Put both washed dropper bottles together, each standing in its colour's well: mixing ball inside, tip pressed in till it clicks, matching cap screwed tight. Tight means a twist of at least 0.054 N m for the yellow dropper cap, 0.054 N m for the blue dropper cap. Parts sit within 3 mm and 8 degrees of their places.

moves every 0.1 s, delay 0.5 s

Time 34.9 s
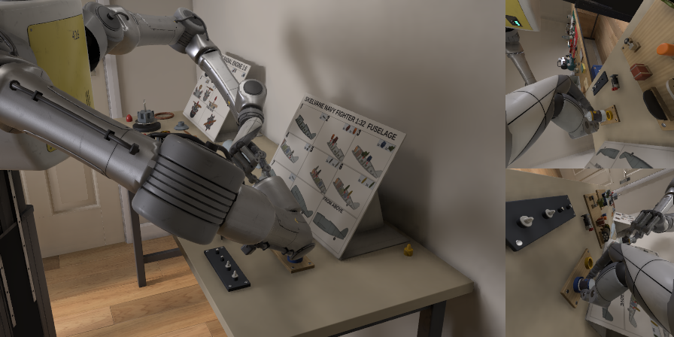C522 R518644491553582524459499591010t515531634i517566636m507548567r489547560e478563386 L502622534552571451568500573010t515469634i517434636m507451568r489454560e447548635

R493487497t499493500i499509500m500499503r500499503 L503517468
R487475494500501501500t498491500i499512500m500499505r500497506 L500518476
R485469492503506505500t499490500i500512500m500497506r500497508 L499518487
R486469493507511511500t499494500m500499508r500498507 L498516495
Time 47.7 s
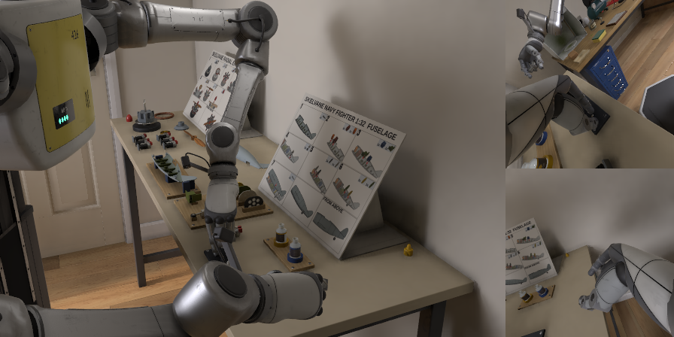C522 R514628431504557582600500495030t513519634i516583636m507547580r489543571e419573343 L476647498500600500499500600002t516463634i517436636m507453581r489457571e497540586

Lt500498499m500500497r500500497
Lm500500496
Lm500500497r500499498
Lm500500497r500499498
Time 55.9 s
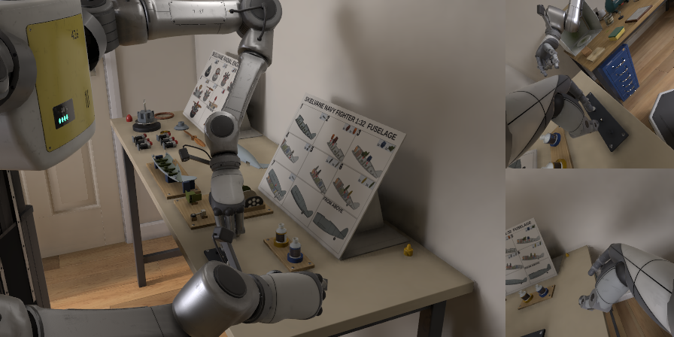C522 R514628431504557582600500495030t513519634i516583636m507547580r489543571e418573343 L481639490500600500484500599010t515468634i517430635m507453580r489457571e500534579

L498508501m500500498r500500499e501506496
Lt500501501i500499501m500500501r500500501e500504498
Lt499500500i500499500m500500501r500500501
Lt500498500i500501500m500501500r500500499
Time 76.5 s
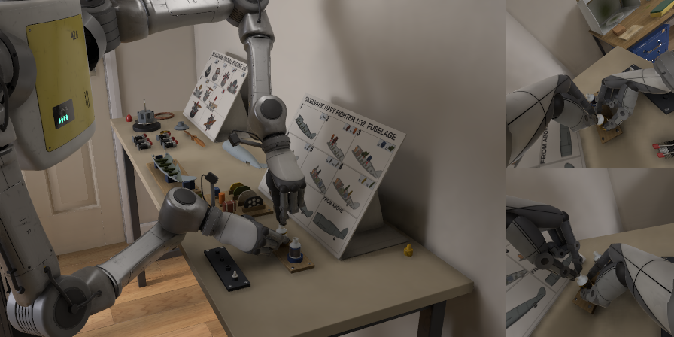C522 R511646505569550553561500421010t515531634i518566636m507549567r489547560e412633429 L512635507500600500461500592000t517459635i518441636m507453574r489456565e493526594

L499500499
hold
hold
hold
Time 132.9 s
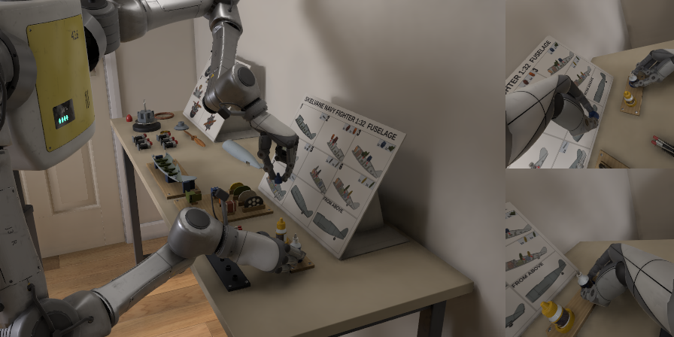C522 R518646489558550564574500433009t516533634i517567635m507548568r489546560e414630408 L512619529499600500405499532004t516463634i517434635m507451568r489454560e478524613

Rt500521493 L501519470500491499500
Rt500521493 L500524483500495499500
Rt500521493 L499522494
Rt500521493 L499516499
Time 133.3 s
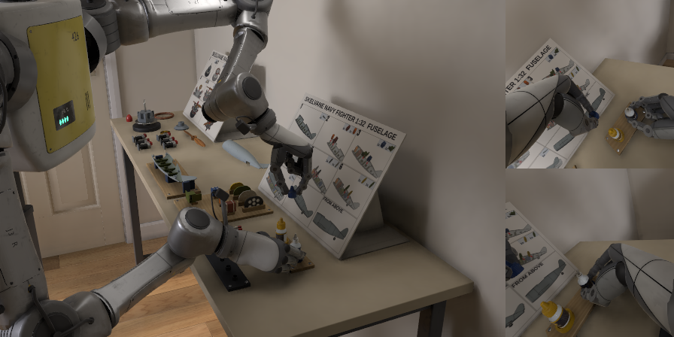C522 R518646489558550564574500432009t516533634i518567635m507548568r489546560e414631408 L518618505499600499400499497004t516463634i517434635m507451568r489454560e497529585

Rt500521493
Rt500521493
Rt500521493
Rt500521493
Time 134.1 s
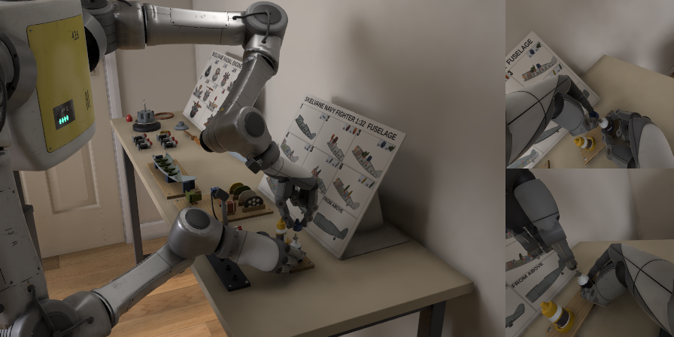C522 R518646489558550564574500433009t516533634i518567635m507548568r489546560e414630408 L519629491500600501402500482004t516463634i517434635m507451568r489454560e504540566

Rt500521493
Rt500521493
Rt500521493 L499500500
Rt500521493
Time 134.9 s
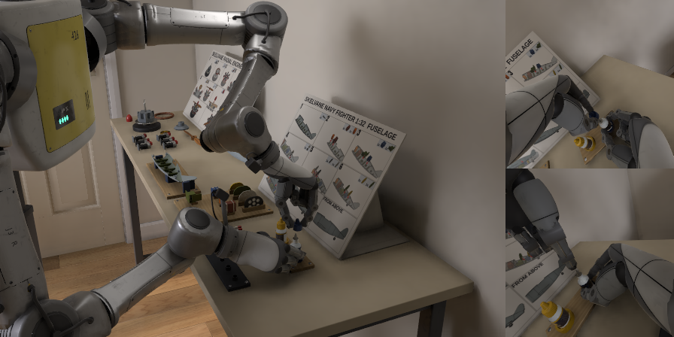C522 R518646489558550564574500433009t516533634i518567635m507548568r489546560e414630408 L519629491500600500402500482004t516463634i517434635m507451568r489454560e504540566

Rt501521493 L498504500
Rt501521493 L496508500
Rt501521493 L496510499
Rt501521493 L498509499
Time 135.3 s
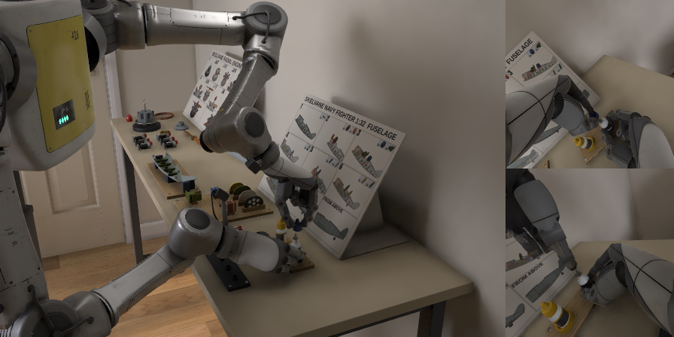C522 R518646489558550564574500433009t516533634i518567635m507548568r489546560e414630408 L519629491500600500402500482004t516463634i517434635m507451568r489454560e504540566

Rt501521493 L499507500
Rt501521493 L499506500e500503499
Rt501521493 L499505500e500502499
Rt501521493 L499503500499502500500e500500500
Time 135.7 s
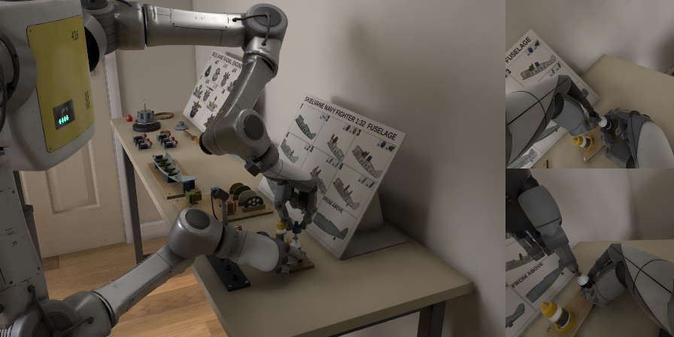C522 R518646489558550564574500433008t516533634i518567635m507548568r489546560e414630408 L519630491500600500402500482004t516463634i517434635m507451568r489454560e503542566

Rt501521493 L500502500499519500500e498492513
Rt501521493 L500500500500540500500
R500502500t501521493 L500499501500551500500t500492498i501509497e491482537
Rt501521493 L500500501499554500500e491480534
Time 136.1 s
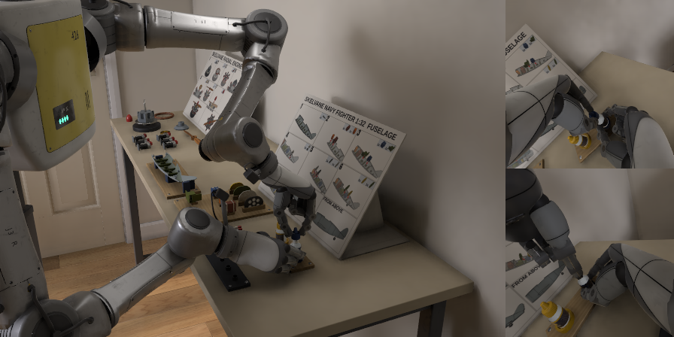C522 R518646489558550564574500433009t516533634i518567635m507548568r489546560e414630408 L518634491500600500402500482004t516463634i517434635m507451568r489454560e503544565

Rt501521493 L500500500499555500500
Rt501521493 L499500500499554501500t500491498
Rt501521493 L499499500499554501500
R500501499t501521493 L499499500499554501500
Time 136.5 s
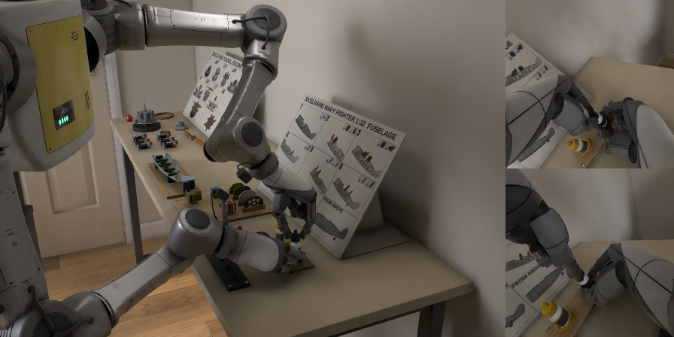C522 R518646489558550564574500433008t516533634i518567635m507548568r489546560e414631408 L518635491500600500400500509004t516463634i517434635m507451568r489454560e503541570

Rt501521493 L499500499499554501500
Rt501521493 L499500499500554501500e509491471
Rt501521493 L499499500500554501500
Rt501521493 L499500500501554501500
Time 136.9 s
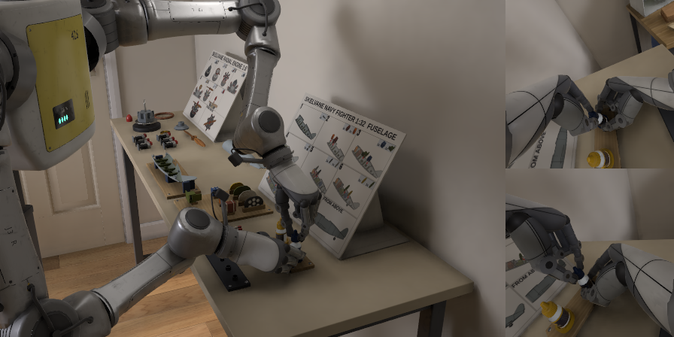C522 R518646489558550564574500433008t516533634i518567635m507548568r489546560e414630408 L519636491501600501429500570005t516464634i517435635m507451568r489454560e499533581

Rt501521493 L499500499501554501500e510513457
Rt501521493 L499499499501554501500e508519458
Rt501521493e501500500 L499500500501554501500e506522456
Rt501521493 L499500499502554501500
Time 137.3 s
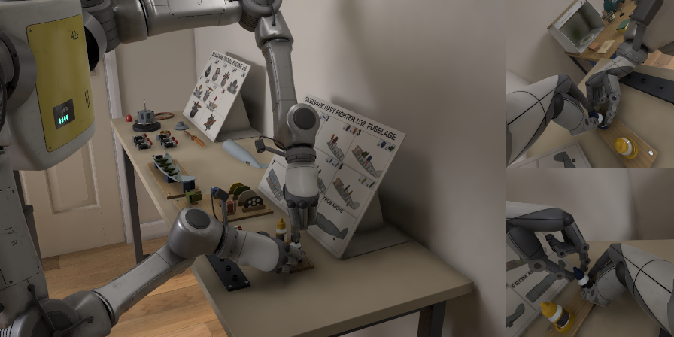C522 R518646489558550564574500433008t516533634i518567635m507548568r489546560e414630408 L519636490501600500508500600004t516464634i517435635m507451568r489454560e501526575

Rt501521493e501497501 L498500499502554501500e502518452
Rt501521493 L498500499502554500500
Rt501521493 L499500500502554500500t501491497
Rt501521493 L498500499502555500500
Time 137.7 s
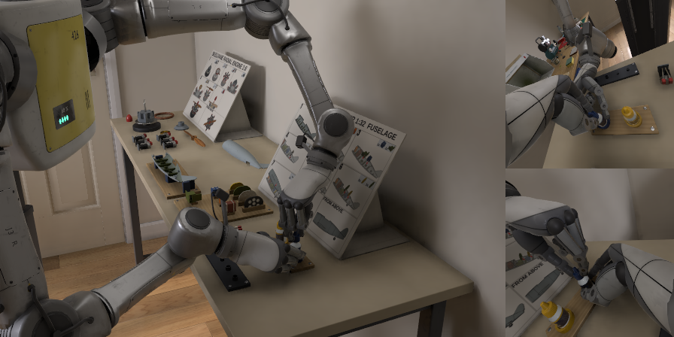C522 R518646489558550564574500433009t516533634i518566635m507548568r489546560e414631408 L519636490501600499576500565004t516464634i517435635m507451568r489454560e505530560

Rt501521493e501500501 L498500499502555500500e495497463
Rt502521493 L498499500502554500500
Rt502521493 L499499501501554499500
R499502500t502521493 L499500500501554499500
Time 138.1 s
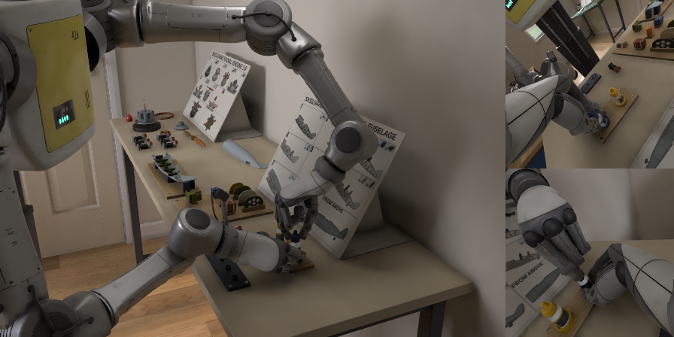C522 R518646489558550564574500433009t516533634i518566635m507548568r489546560e414630409 L518636491500600499600500493005t516464634i517435635m507451568r489454560e505535542

Rt502521493 L498500500501554500500e495482484
Rt502521493 L499499501501554500500e497484493
Rt502521493 L500499501501553499500
Rt502521493 L499499501501553499500
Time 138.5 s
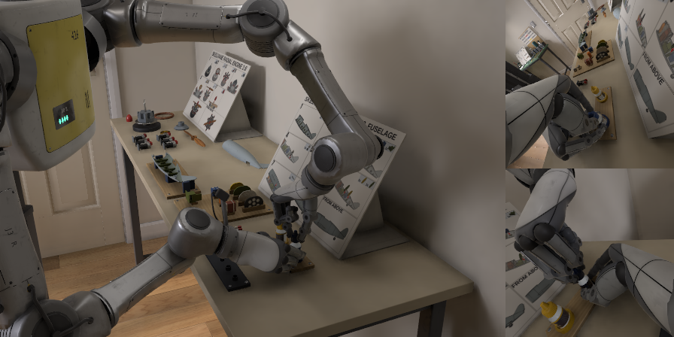C522 R518646489558550564574501433009t516533634i518566635m507548568r489546560e414630409 L518636490500600499566500425005t516464634i517435635m507451568r489454560e504533527

Rt502521493 L499499500501554500500
Rt502521493 L499500500500554500500
Rt502521493 L500500501500553499500
Rt502521493 L499499501500553500500e499483511
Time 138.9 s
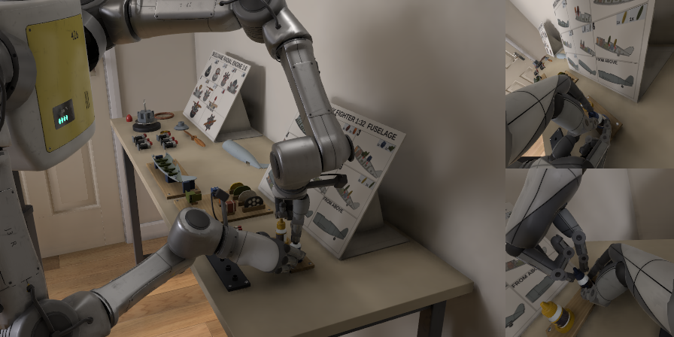C522 R518646489558550564574501433008t516533634i518567635m507548568r489546560e414630409 L518636491499600499493499400005t516464634i517435635m507451568r489454560e502524521

Rt502521493 L500499501500552500500e504489526
Rt502521493 L500500501500550500500e506495535
Rt502521493 L499500501499533499500
Rt502521493 L499500501499513499500
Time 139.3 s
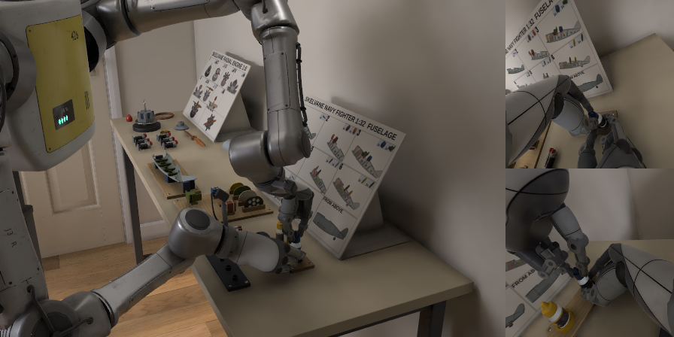C522 R518646489558550564574501433008t516533634i518567635m507548568r489546560e414631409 L518636491500600500425500434005t516464634i517435635m507451568r489454560e500514520

Rt502521493
Rt502521493
Rt502521493
Rt502521493
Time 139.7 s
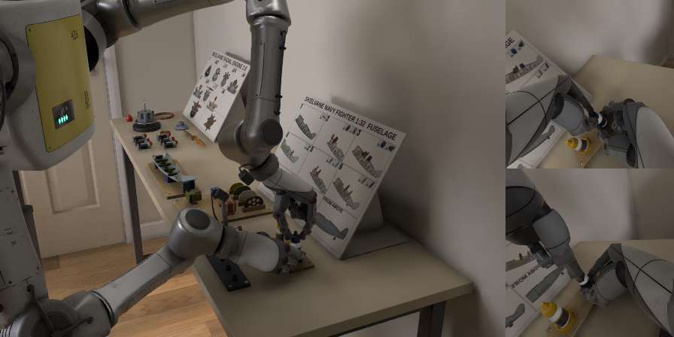C522 R518646489558550564574501433008t516533634i518567635m507548568r489546560e414630409 L518636491499600501400499505004t516464634i517435635m507451568r489454560e501508529

Rt502521493
Rt502521493
Rt502521493 L500500501
Rt502521493
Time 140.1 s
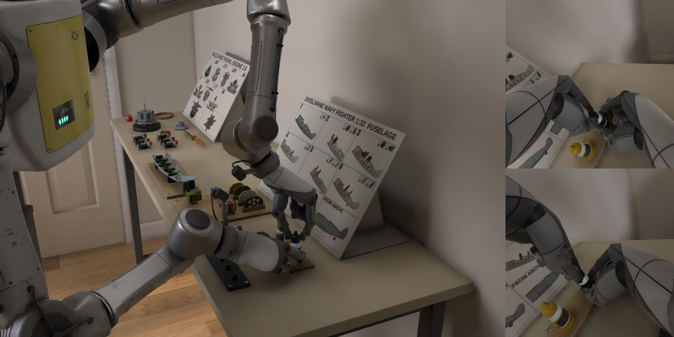C522 R518646489558550564574501433008t516533634i518567635m507548568r489546560e414631409 L518636491500600500401500517004t516464634i517435635m507451568r489454560e501508532

Rt502521493
Rt502521493
Rt502521493 Lt501495499i501504499
Rt502521493 Lt500499500i500501500
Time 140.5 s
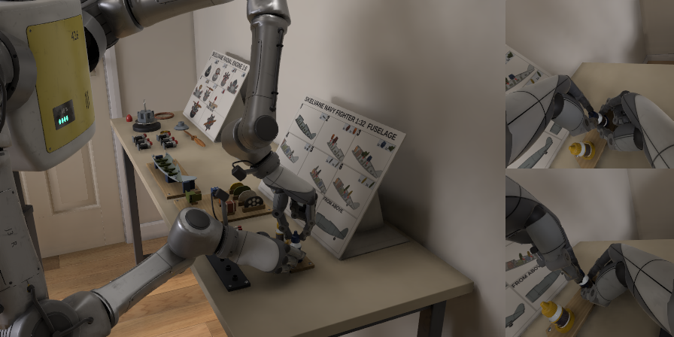C522 R518646489558550564574500433008t516533634i518567635m507548568r489546560e414631409 L518636491500600500401500516004t516464634i517435635m507451568r489454560e501508532

Rt502521493 Lt500501500i500499500
Rt502521493
Rt502521493 Lt500501500i500499500
Rt503521493 Li500499500
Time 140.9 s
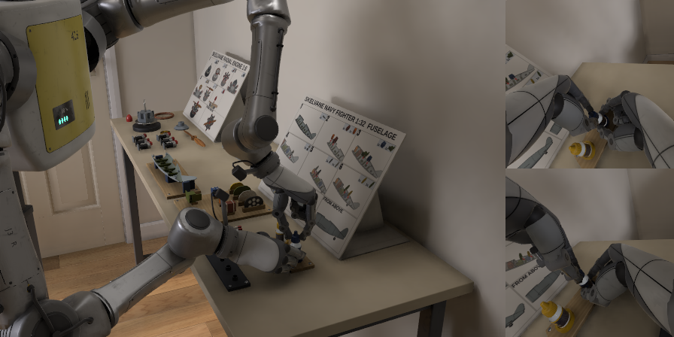C522 R518646489558550564574500433008t516533634i518567635m507548568r489546560e414631409 L518636491500600500401500516004t516464634i517435635m507451568r489454560e501508532

Rt503521493 Lt500503500i500496500
Rt503521493 Lt500503500
Rt503521493 Li500498500
Rt503521493 Lt500502500i500499500m500500503r500502504
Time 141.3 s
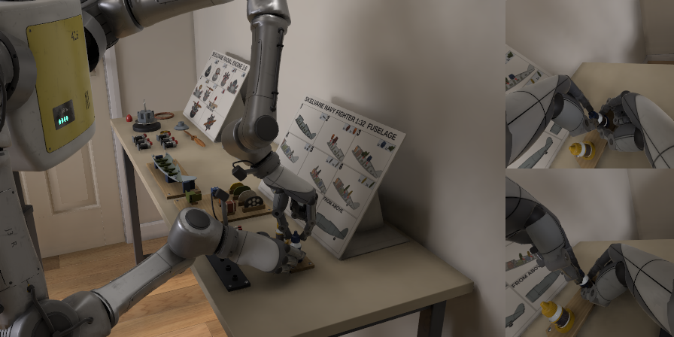C522 R518646489558550564574501433008t516533634i518567635m507548568r489546560e414631409 L518636491500600500401500516007t516465634i517433635m507451568r489454560e501508532

Rt503521493 Lm500502508r500501506
Rt503521493 Lr500501506
L500499500500491500500t500501500i499499500m500500503r500501506
L501499500500470500500m500501504r500501505
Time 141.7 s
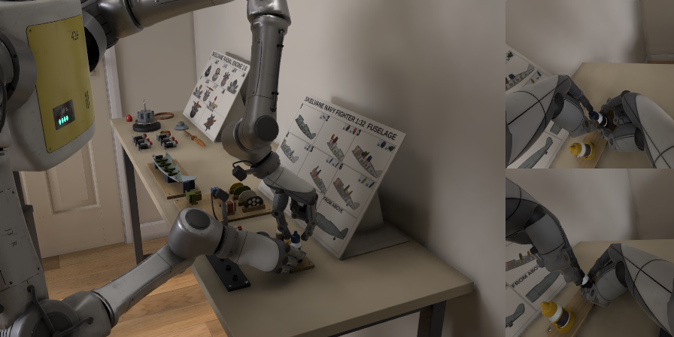C522 R518646489558550564574500433008t516533634i518567635m507548568r489546560e414631409 L519636491500600500401500516011t516468634i517430635m507451568r489454560e501508532

L500500500500454500500r500501504
L499500499500447500500
L498500500500446500500m499500502r500500501
R500501499 L498500501500446500500m499499502
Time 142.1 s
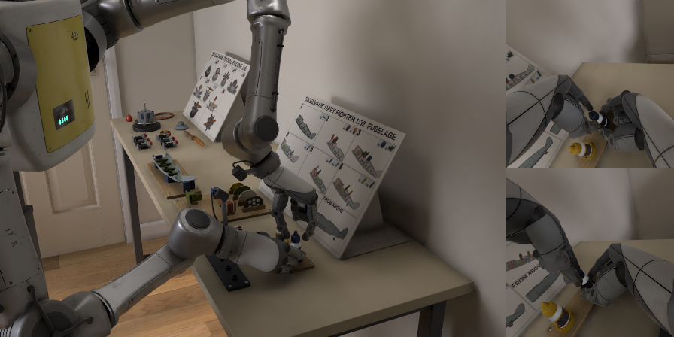C522 R518646489558550564574500433008t516533634i518567635m507548568r489546560e414631409 L519636491500600500401500516012t515469634i517429635m507453575r489455565e501508532

L498500501500446501500
L498500500500446501500
L498500500500446500500
L498500500500446500500
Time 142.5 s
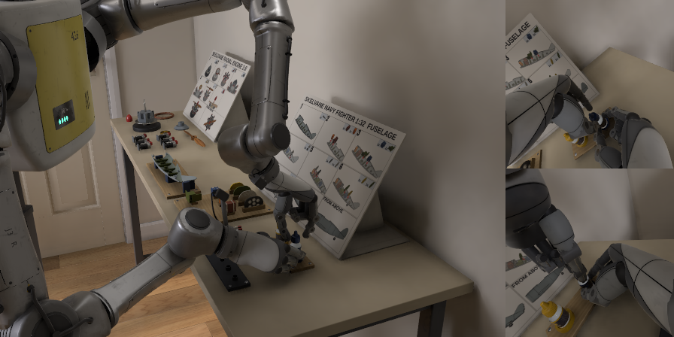C522 R518646489558550564574501433008t516533634i518567635m507548568r489546560e414631409 L519636491500600499408500461012t515470634i516428635m507454578r489456571e501514527

L498500500500446501500e502527506
L499500500499446501500
L499500500499446500500
L499500501500446500500
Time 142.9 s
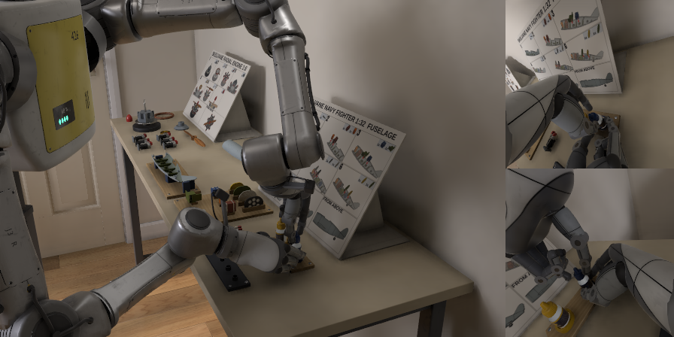C522 R518646489558550564574501433008t516533634i518567635m507548568r489546560e414631409 L519636491500600500462500407013t515470634i516428635m506453580r489456571e503525525

L499500501500446500500
L500501501499446500500
L499500501499446500500
L500500500499446500500
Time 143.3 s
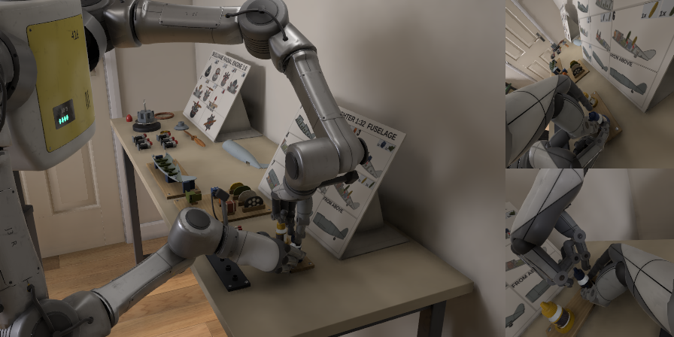C522 R518646489558550564574501433008t516533634i518567635m507548568r489546560e414630409 L518636491500600500539500408013t515470634i516428635m506453580r489456571e504535528

L500500500499446500500
L500500501499445500500e495502552
L500499501499445499500
L500499500498445499500
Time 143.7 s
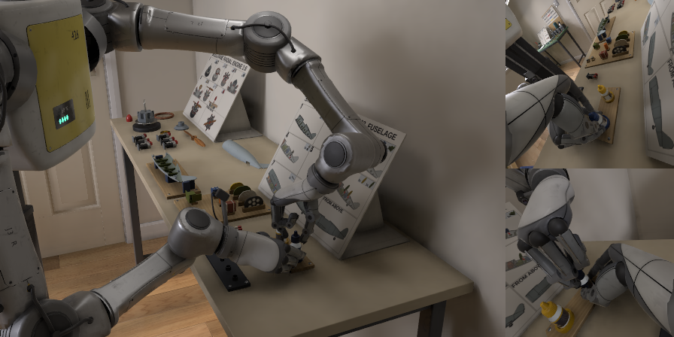C522 R518646489558550564574501433008t516533634i518567635m507548568r489546560e414630409 L518637490500600501593500462013t515470634i516428635m506453580r489456571e505544540

L500499500498446499500
L500500501498446500500
L500499500498446500500
R499502499 L500499500499446499500
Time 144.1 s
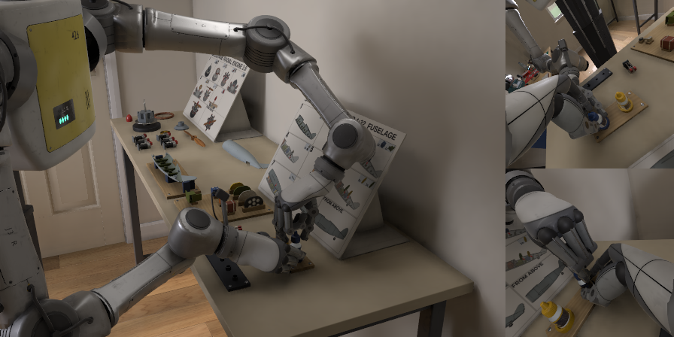C522 R518646489558550564574501433008t516533634i518567635m507548568r489546560e414630409 L518637490500600501592500538013t515470634i516428635m506453580r489456571e504546559

L499499498499446499500
L498498497498446499500e510440454
L499497498498446499500e508452448
Re503499500 L502497502500445498500e505478461
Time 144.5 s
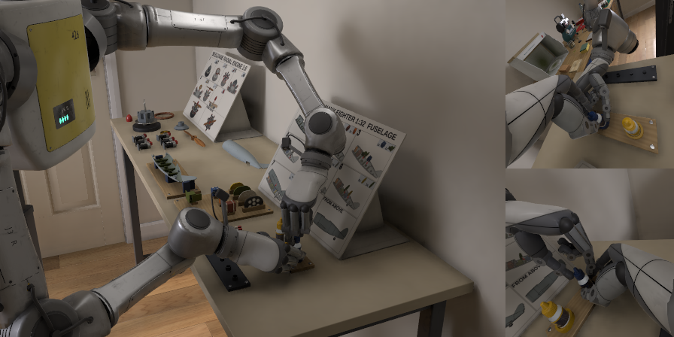C522 R518646489558550564574500433008t516533634i518567635m507548568r489546560e414630409 L519637490500600501547499588013t515470634i516428635m506453580r489456571e500543578

L502499505502445498500e505505480
R500501500 L500501506502446498500e505530495
L497502504502446499500e505545499
L497501503502445500500e505541486
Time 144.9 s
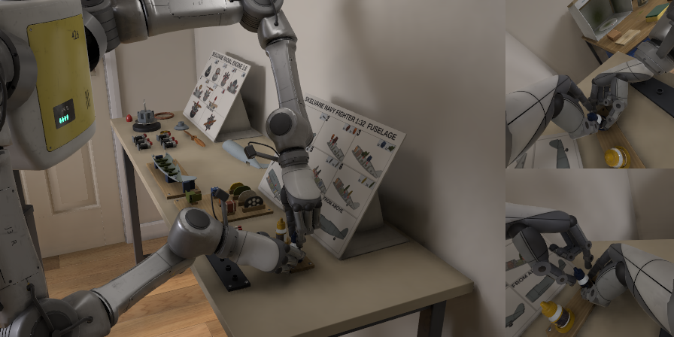C522 R518646489558550564574500433008t516533634i518567636m507548568r489546560e414631409 L518637489498600499462500592014t515470634i516428635m506453580r489456571e502523571

R499502499 L497500502502456499500
L497499500502477498500
L498499500502493499500
R500501500 L499499500
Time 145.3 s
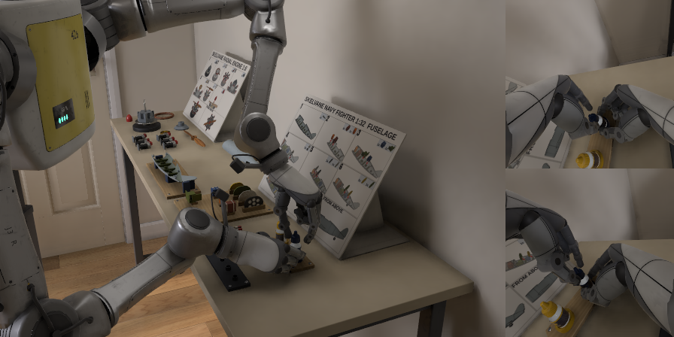C522 R518646489558550564574501433008t516533634i518567636m507548568r489546560e414630408 L520636490499600498408500538014t515471634i516428635m506453580r489456571e504523562

hold
hold
L499499500
hold
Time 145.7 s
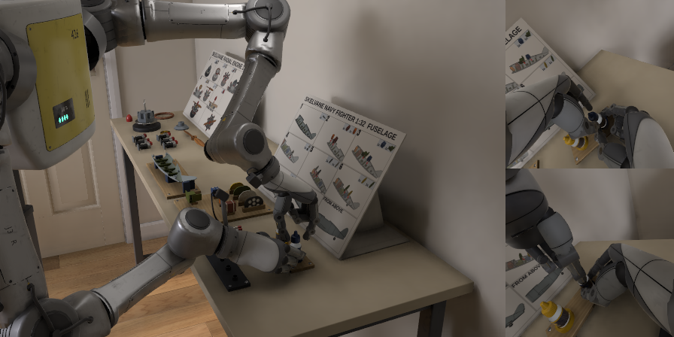C522 R518646489558550564574501433008t516533634i518567636m507548568r489546560e414630408 L519637491500600499402499480013t515470634i516428635m506453580r489456571e505535558

L499499500
hold
hold
Lt500497500i500502500
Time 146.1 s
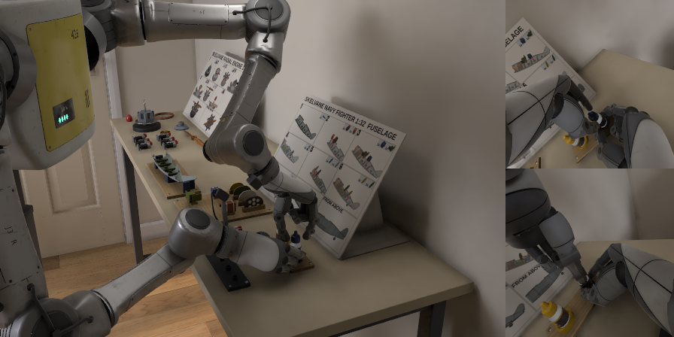C522 R518646489558550564574501433008t516533634i518567636m507548568r489546560e414630408 L519637491500600500402500479013t515470634i516428635m506453580r489456571e505535557

L499499500t501495500i500504500
L499499500499500499500
Lt500496500i500505500
L499499500t500501500i501505500
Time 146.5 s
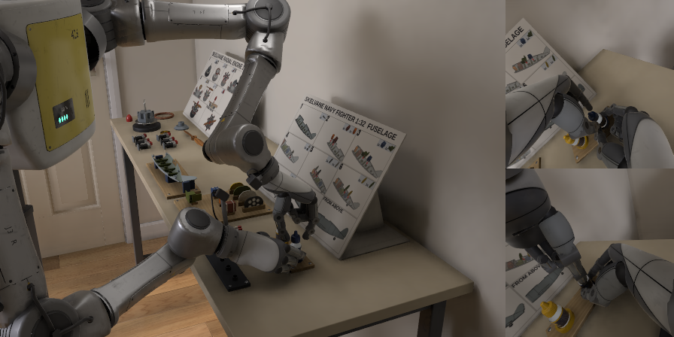C522 R518646489558550564574501433008t516533634i518567636m507548568r489546560e414630408 L519637491500600500402500479013t515470634i516428635m506453580r489456571e505535556

L499499500500503500500
L500499499500521500500i501505500e498491511
R499502499 L500499499500541500500t500495499i500504499
L499499500500552500500t501487497i501510497m500500497r500500498e493485535
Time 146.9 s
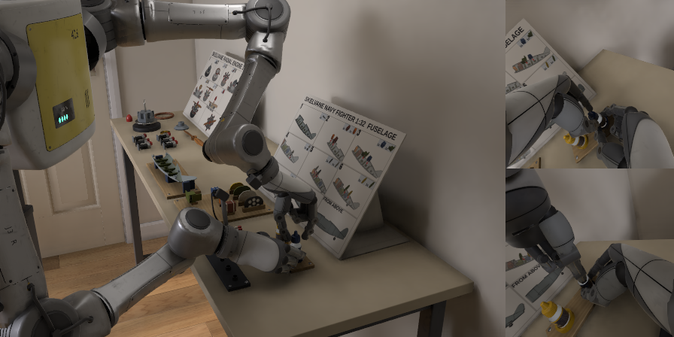C522 R518646489558550564574501433008t516533634i518567636m507548568r489546560e414630409 L519637491500600500402500479009t516467634i516430635m506453580r489456571e505535557

L499499501500555501500t502481495i502515494r500500497e490493544
L499499500500555501500t502481494i503516493m500500496r500500497
L499499500499555501500t501481494i503518493m500500497r500500497
R500501499 L499499500499554501500t502481494m500500497r500500497
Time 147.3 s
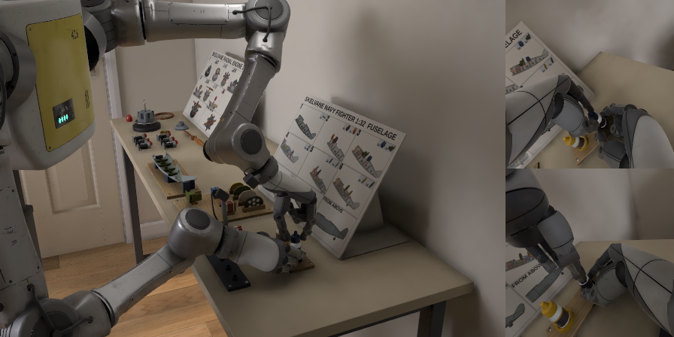C522 R518646489558550564574501433008t516533634i518567636m507548568r489546560e414630408 L519637490501600500400501490008t515468634i517435636m506453580r489456571e505533559

L499499500499554501500t502481494i503517494m500500497r500500497
L499499499499555501500t501481494m500500497r500500497
L499499500499555501500t501481494m500500497r500499497e504511490
L499499500500554501500t501481494m500500497r500499497
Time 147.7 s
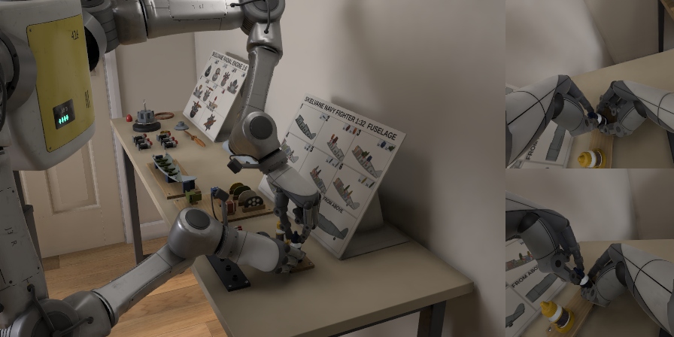C522 R518646489558550564574500433008t516533634i518567636m507548568r489546560e414630408 L519637490500600501421500562004t516465634i517437635m506453577r489456568e502529573

L499500501501554501500t501481494m500500497r500499497
L498499499501554501500t501481493m500500497r500499498
L498499499501554501500t501481493m500499497
L498499500501554501500t501481493r500498499
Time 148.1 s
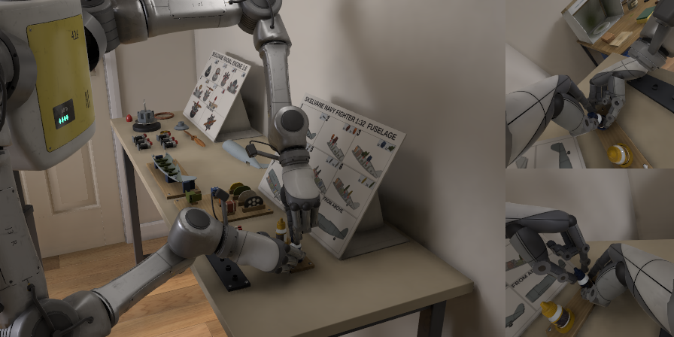C522 R518646489558550564574500433008t516533634i518567636m507548568r489546560e414630408 L518637490501600500488500599004t516465634i518437635m507453574r489456565e501528577

L499499500501555501500t501481494
L499499500502554501500t501481494
L498499500502554500500t501481494
L498499500502554500500t501481494
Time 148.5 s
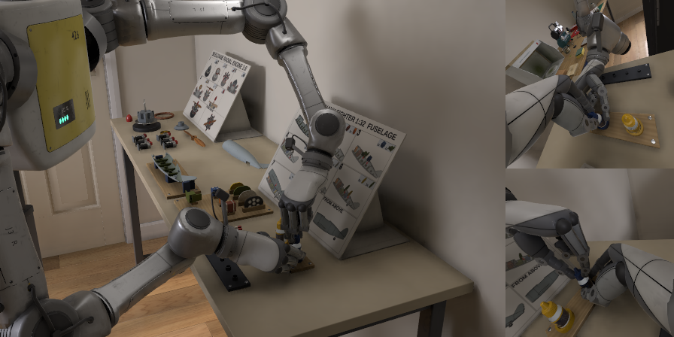C522 R518646489558550564574500433008t516533634i518567635m507548568r489546560e414630408 L518637490501600499562500578004t516465634i518437635m507453570r489455561e504533566

L499499500502555500500t501481494
Re501500500 L499499500502555500500t502481494e495495463
L499499501502555499500t502481494
L499499501501554499500t502481494
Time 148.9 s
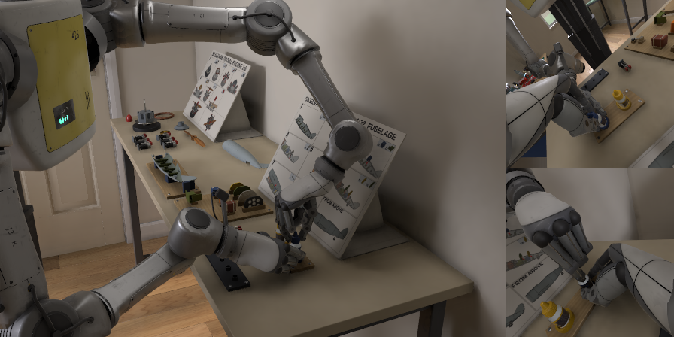C522 R518646489558550564574500433008t516533634i518567635m507548568r489546560e414630408 L518637490500600499599500512004t516465634i518437635m507452568r489453560e506536546

L499498500501554500500t502481494
Rt505520494 L499499501502554500500t502481494e496485487
Rt505520494 L500499501501554499500t502481494
Rt505521493i502480492 L501498500501554499500t502481494e497480496
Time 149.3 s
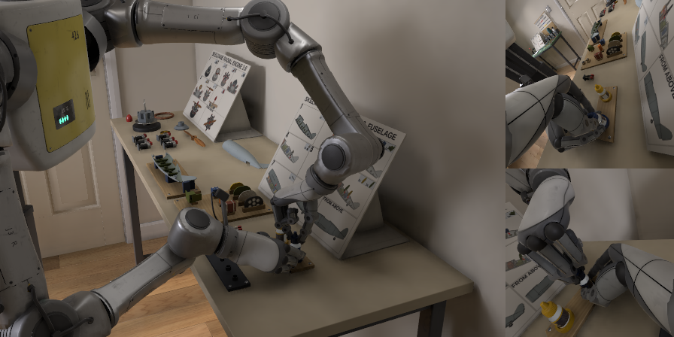C522 R518646489558550564574501433008t516533634i518567635m507548568r489546560e414630409 L518637491499600499579500438004t516465634i518437635m507452568r489453560e504535530

Rt505521493 L500498500501555499500t502481494
Rt506521493 L500499500501555500500t502481494
Rt505521494 L500498500500554500500t502481494
Rt505521494 L500498500500554500500t502481494e495475500
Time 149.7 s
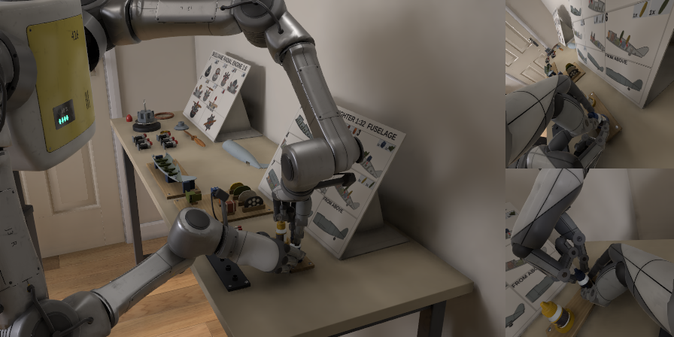C522 R518646489558550564574501433008t516533634i518566635m507548568r489546560e414630409 L518637491500600500512500401004t516465634i518437635m507452568r489453560e502527522

Rt505521494 L499499500500554500500t502481494e499482512
Rt505521493 L499498500500554499500t502481494e504489527
L499498500500551499500t502481494e506494535
L499499501500533500500t501481494
